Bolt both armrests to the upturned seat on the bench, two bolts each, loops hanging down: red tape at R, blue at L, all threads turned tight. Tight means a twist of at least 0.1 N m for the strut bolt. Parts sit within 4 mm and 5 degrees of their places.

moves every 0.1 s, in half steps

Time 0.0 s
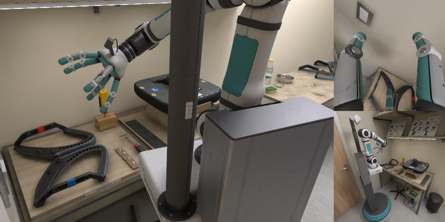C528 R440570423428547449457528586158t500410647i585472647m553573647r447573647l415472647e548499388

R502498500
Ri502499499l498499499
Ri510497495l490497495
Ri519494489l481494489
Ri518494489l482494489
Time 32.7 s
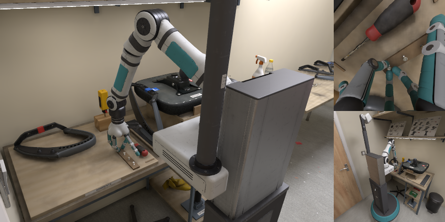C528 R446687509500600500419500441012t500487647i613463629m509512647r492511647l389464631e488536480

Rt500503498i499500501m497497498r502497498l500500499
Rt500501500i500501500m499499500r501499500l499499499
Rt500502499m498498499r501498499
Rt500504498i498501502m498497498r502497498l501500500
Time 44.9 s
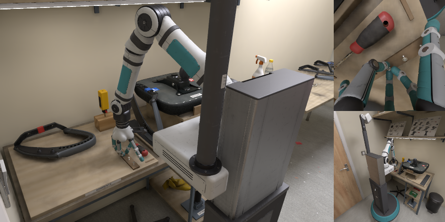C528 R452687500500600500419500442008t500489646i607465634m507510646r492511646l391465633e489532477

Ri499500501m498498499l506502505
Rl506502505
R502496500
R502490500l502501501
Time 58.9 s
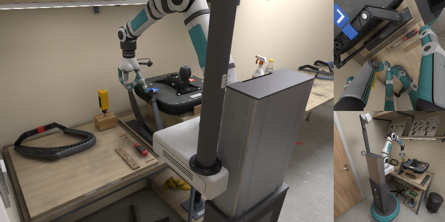C528 R457619547500600499419500441008t500488646i598468640m507509646r493510646l402468641e517511475

R508486632
R517492628
R526500611
R532506592
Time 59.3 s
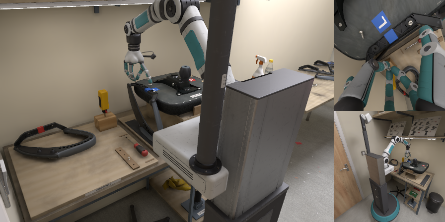C528 R461618573500600499419500441008t500488646i598468640m507509646r493510646l402468641e514523490

R531508568
R527508548
R520506531
R515504517
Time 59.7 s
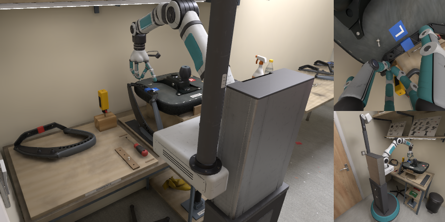C528 R466620583500600500419500441008t500488646i598468640m507509646r493510646l402468641e515529498

R509502508
hold
hold
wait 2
R508504491
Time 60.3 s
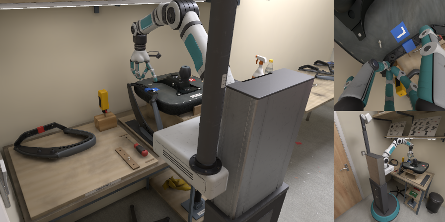C528 R467621584500600500419500441008t500488646i598468640m507509646r493510646l402468641e515529498

R513510486
R513514486
R510516490
R507518495
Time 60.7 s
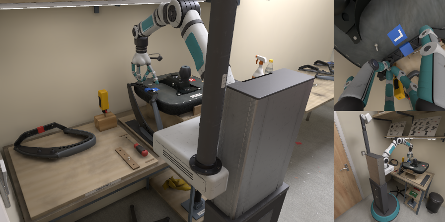C528 R469624581500600500419500441008t500488646i598468640m507509646r493510646l402468641e516528497

R505518497
R502514498
R500510498
R500510498
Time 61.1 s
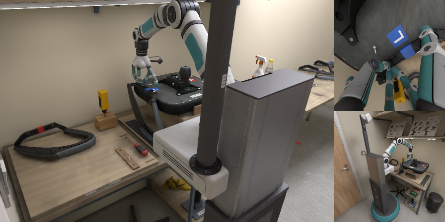C528 R469627581500600500419500441008t500488646i598468640m507509646r493510646l402468641e516528498

R500510498
R500506500
R502504500
R502502498
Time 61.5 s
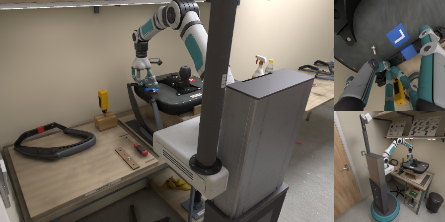C528 R469629581500600500419500441008t500488646i598468640m507509646r493510646l402468641e515529498

hold
hold
hold
R502496498t500502499m499500499r501499499
Rt500499500m500499500r500499500
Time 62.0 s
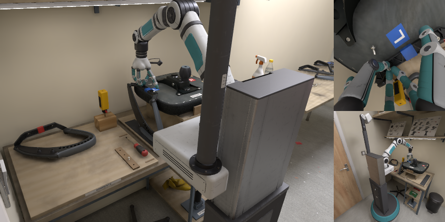C528 R469629581500600500419500441008t500488646i598468640m507509646r493510646l402468641e515529498

R502494498m500501500r500501500
R502492498t500499500m501501500r499501500
R502480500t500499500
R502468502t500499500m501501500r499502500
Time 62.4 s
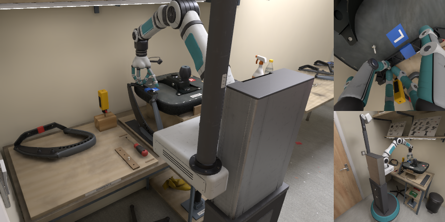C528 R469628581500600500419500441011t500487646i598468640m508510646r492511646l402468641e516529498

R499458504t500496500i503499498m502503500r498503500l497499498
R494458507t500496500i509497494m502504500l492497494
R492470509i510497493l489496492
R494484509i510497493m502502501r499501501l489497492
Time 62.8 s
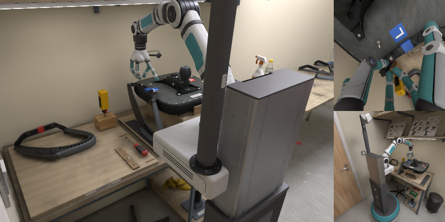C528 R467620583500600500419500441018t500483646i604466636m509513646r490514646l396466636e516528497

R497492505i508498494l493498494
Rl496499496
Ri503499497l497499497
Rl498499498
hold
Ri502499498l496499496
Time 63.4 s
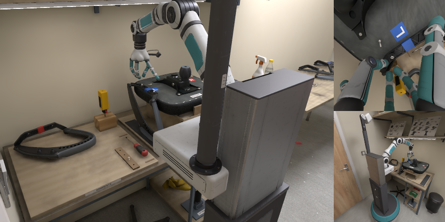C528 R467619583500600500419500441020t500483646i611464631m511514647r490514647l391464632e515529498

hold
hold
Rt500496502m502503501r498503501
Rt500479507m512517506r488517506
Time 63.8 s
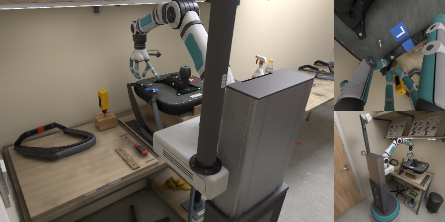C528 R467619583500600500419500441023t500481647i613463629m512515647r489516647l390464632e515529498

Rt500455507m527538506r472538506
Rt500441501m533546502r467546502
Rt500448494m532544494r468544494
Rt500467493
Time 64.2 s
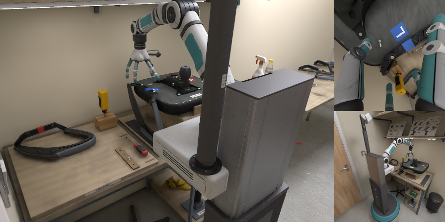C528 R467619583500600500419500441142t500419650i613463629m546563651r454563651l390464632e515529498

Rt500485495
hold
hold
Rr499501500
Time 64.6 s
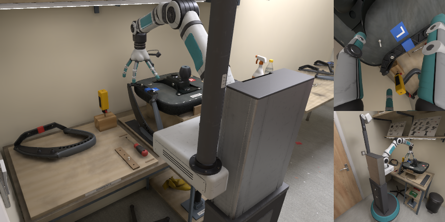C528 R467619583500600500419500441158t500410647i613463629m553572646r448572646l390464632e515529498

hold
R504498501500506500500t500507500m497497500r503496500l497499497
R508496502500518500500t500510500m495494500r505493500
R511494504500534500500t500512500m494492500r506491500
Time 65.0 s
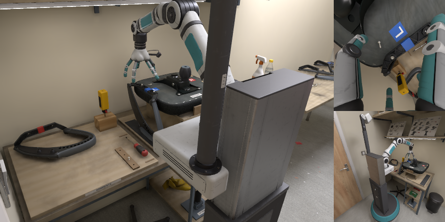C528 R467619584500600500414500449150t500417647i613463629m549568647r451567647l390464632e515529498

R515490505500548500500t500510500m494491500r506492500
R517490508500558500500t500508500m494491500r506492500
R517490508500566500500t500506500m494491500r507491500
R517492508500570500500t500505500m493491500r507491500
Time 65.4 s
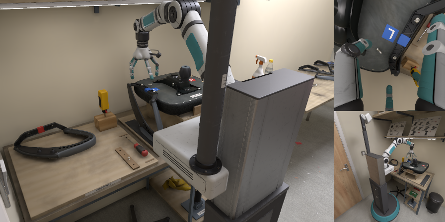C528 R471617586500600500400500492127t500428647i613463629m542557647r458557647l390464631e517529498

R519492508500570500500t500505500m493491500r507491500
R519492508500570500500t500506500m493490500r507491500
R519492508500572500500t500507500m493490500r507491500
R517492508500572500500t500508500m493490500r507490500
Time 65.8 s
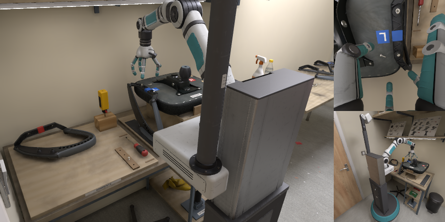C528 R474616588500600500411500545104t500435647i613463629m534546647r466547647l389464631e518528499

R517492508500572500500t500508500m493490500r507490500
R517494506500572500500t500509500m493490499r507490500
R517496506500570500500t500508500m493490495r507490496
R517500508500570500500t500509500m493491492r507490492
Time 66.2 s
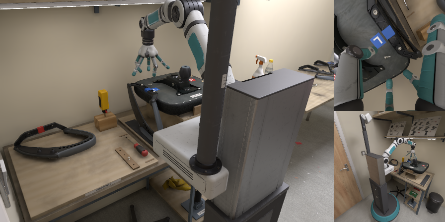C528 R477615589500600500446500584078t500445647i613463629m525534644r475535645l389464631e520528499

R517504508500572500500t500510500m494491490r506491489
R515512507500566500500t500511499m494492490r506491489
R513522505500558500500t500511495m494492494r506492493
R510530502500544500500t500511490m493491496r506491496
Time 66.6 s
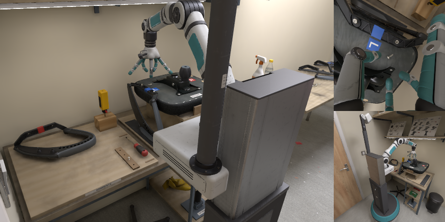C528 R480619591500600499491501600052t500458644i613463629m518524634r482524633l389464631e521529501

R508534502500528500500t500511488m494492499r506492499
R506532501500516500500t500511490m496495499r503495499
R504522499t500510495m497496500r503496500
R502510498t500508498m497496500r503496500
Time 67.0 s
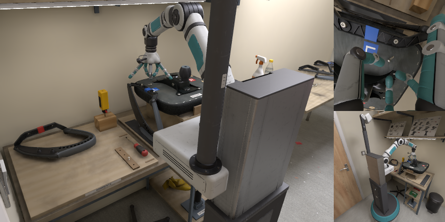C528 R481625591500600499501501600032t500472633i613463629m513517633r487518633l389464631e520531503

R500502498502500500500t500507500m498497500
Rt500505500l498499498
Rt500506500
R502498498t500501499i499500500r501499499
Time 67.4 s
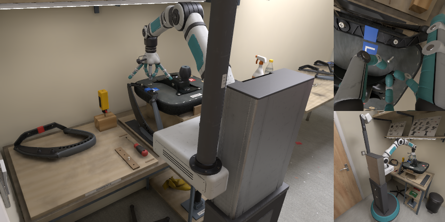C528 R481625591500600500501500600024t500478633i613463629m511515633r489515633l389464631e520531502

Rt500502498i498501502m498498498r502498498l501500500
Rt500502500i500501500m500499500r500501500l499500498
Rt500502499i501500499m499499499r501499499l499500499
Rt500502499i499500501m499499499l499500500
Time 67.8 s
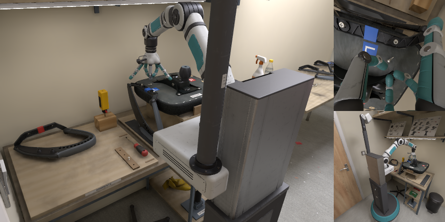C528 R481625591500600500501500600020t500481632i610465632m510514632r490514632l391465633e520531502

R502502498t500501501i504498496m500501501r499501501l496499496
R502510498500498500500i504499496m501501501r499501501
R502522498t500500501i503499497
R502530498500498500500l498499498
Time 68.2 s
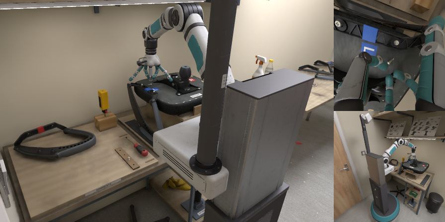C528 R481628591500600500500500600021t500481633i611464631m511515632r489515632l388464630e520532503

R502532498i503499497
R502528498500498500500i503499497
R502520498
R502512498
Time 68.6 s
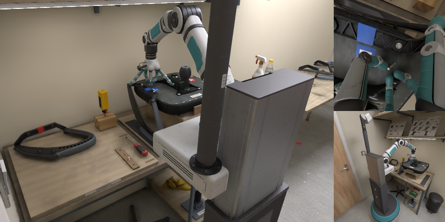C528 R481634591500600500499500600021t500481632i611464630m511515633r489515632l387463628e519534504

R502508498
hold
Rl501501502
hold
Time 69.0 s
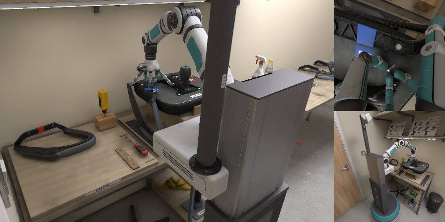C528 R481635591501600500499500600021t500481632i611464630m511515633r489515632l386462628e519535505

Rl502502502
Rl500501500
Rl500502501
hold
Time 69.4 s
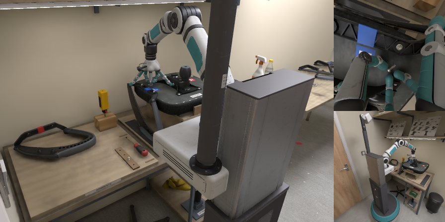C528 R481635591501600500499500600021t500481632i611464630m511515633r489515632l387463629e519535505

Rl499501499
hold
Rl501502501
Rl502502502
hold
Rl503502503
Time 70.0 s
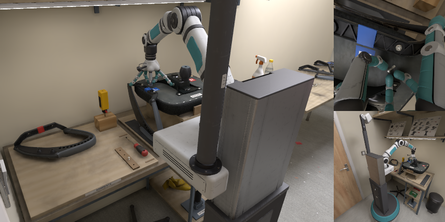C528 R481635591501600500499500600021t500481632i612464630m511515633r489515632l386463628e519535505

R502502498
R502504500502498500500
R502506500l504502504
R504506501502498500500
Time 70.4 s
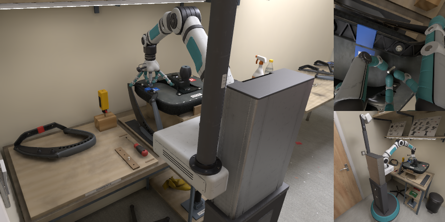C528 R481636591503600500499500600021t500481632i612464630m511515633r489515632l385463627e519535505

R504506501
hold
R502502500500500502500
Rl505503505
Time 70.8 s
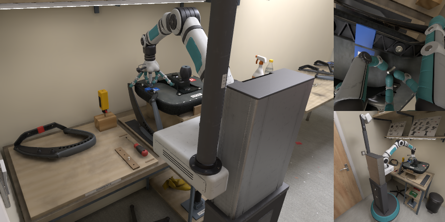C528 R481636591504600500499500600021t500481632i612464630m511515633r489515632l385463627e518536505

R502500500501498504500l505503505
Rl505503506
hold
Rt500503500i501499499m498497500r502497500l503502503
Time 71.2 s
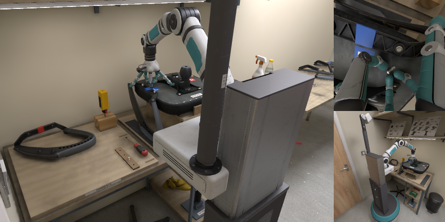C528 R481636591504600500499500600021t500481632i612464630m511515633r489515632l385463627e518536505

Rt500505500m497496500r503496500l502501502
hold
Rt500505500i501500499m497496500r503496500
Rt500505500m497496500r503496500
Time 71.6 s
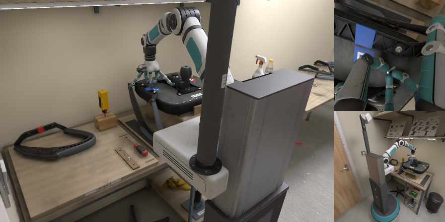C528 R481636592504600500499500600011t500486632i612463630m508511633r492511633l385462627e518536505

Rt500505500m497496500r503496500
Rt500499500m497496500r500500499
Rm496495500r500500499
Rt500503498m499499498r502497498
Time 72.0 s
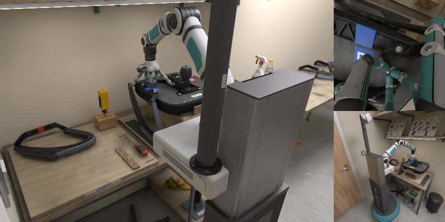C528 R481636592504600500499500600008t500487633i611464631m506507634r492511633l385462627e518536505

Rt500506497i499500501m499499497r503495497l506502505
Ri496501504
Ri494502505m499499498
R500502498i494502505l506502506
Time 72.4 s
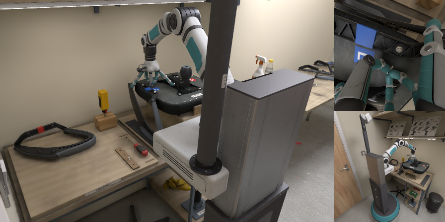C528 R481636592504600500499500600004t500489633i607465635m505506631r493510633l385462627e518536505

Ri495502504l507503506
Ri495502504
R500498498i496502503l506502505
R500492498i496501502l507502507
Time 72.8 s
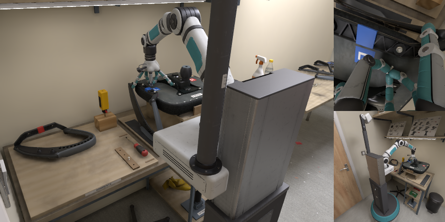C528 R481636591504600500499500600004t500489633i602467638m505506631r493510633l386463627e518536505

R500486500l507502506
R500482498i497501502
R500478498i495502503l506502505
R502476498i495502503l506502505
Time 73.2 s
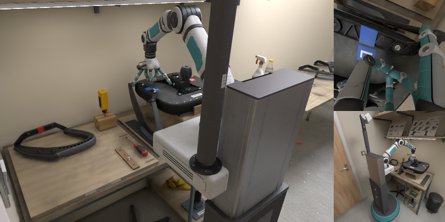C528 R481632591503600500498500600004t500489633i597469641m505506631r493510633l394465634e519534504

R502476498
R502476498t500503498i497501501l506502504
R500476498l506502504
R500480498l506502504
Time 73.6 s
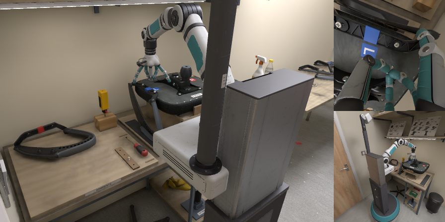C528 R481628591503600500498500600004t500489633i593470643m505506631r493510633l401468639e519532503

R502488498l506502504
R502494500
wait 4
Ri504499498m499499499r501497498l499500499
Rl497499498
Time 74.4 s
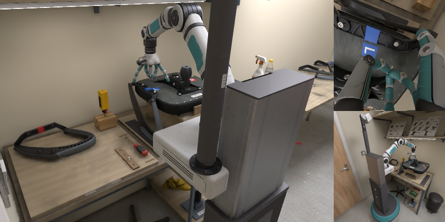C528 R481627592503600500498500600004t500489633i593470643m505506631r493510633l405469643e519532503

hold
Ri504498498l496499498
Ri504498498l497499498
Ri503499498
hold
Ri501500499l498499498
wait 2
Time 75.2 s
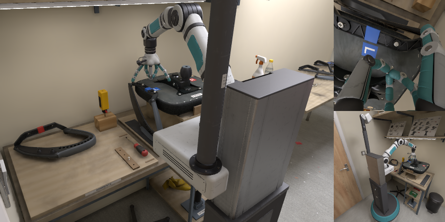C528 R481627592503600500498500600004t500489633i600468639m505506631r493510633l400467639e519532503

R501480494502496498500
R498460487507492497500
R492442470511486496500
R484436448512480492500
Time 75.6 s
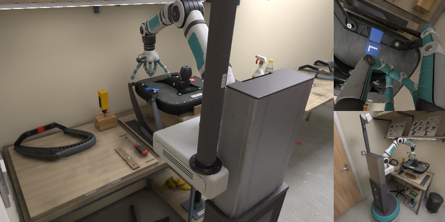C528 R480621590504600504494496600004t500489633i600468639m505506631r493510633l399467638e520526498

R475442423514478493500
R468454406516476493500
R466466397516478493500
R464476395514480493500
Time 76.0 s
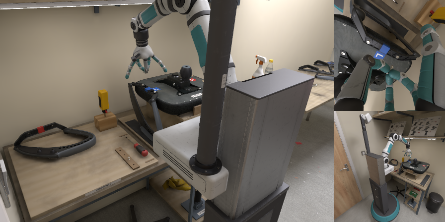C528 R473609570508598518475485596004t500489633i600468639m504506631r493510633l399467638e521512480

R464484395512480492500
R464490395512480492500
R467494393511480494500
R467498393511480494500
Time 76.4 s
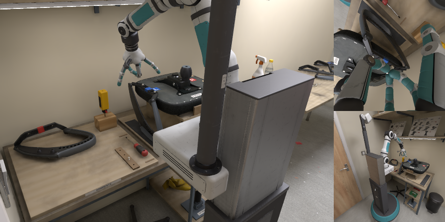C528 R466607551510596528461478590004t500489633i600468639m504506631r493510633l399467638e524505464

R469504392512480492500
R469510392514478493500
R473518394516474493500
R476528395516472491500
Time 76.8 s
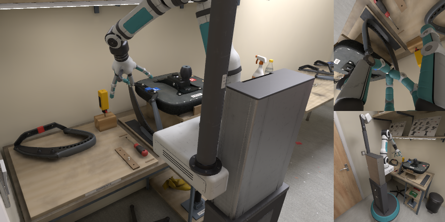C528 R458609527510591540446472579004t500489633i600468639m504506631r493510633l399467638e526502453

R482540398518470489500
R487552403520466490500
R495568413523462488500
R505580424525460487500
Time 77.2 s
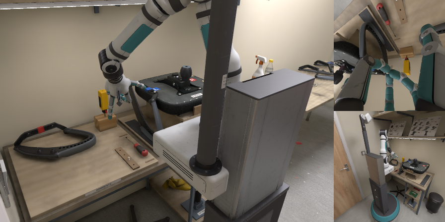C528 R453619506506583555426466559004t500489633i600468639m504506631r493510633l399467638e523502447

R511590435527460487500
R517596444527458487500
R520600451525458487500
R524600454525460489500
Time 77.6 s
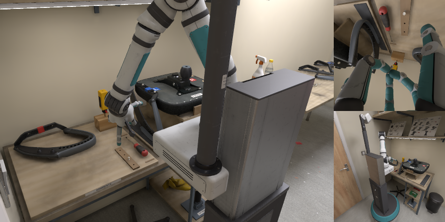C528 R456641492493568573408468522004t500489633i600468639m504506631r493510633l399467638e507508442

R531598459525462489500
R535596466523464488500
R535596477518468491500
R527580487511478494500
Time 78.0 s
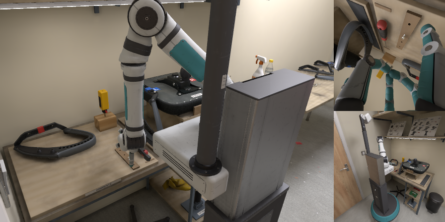C528 R461660485480557579404474494004t500489633i600468639m504506631r493510633l399467638e484526435

R515540495
hold
R504498501
R502498500500500500500
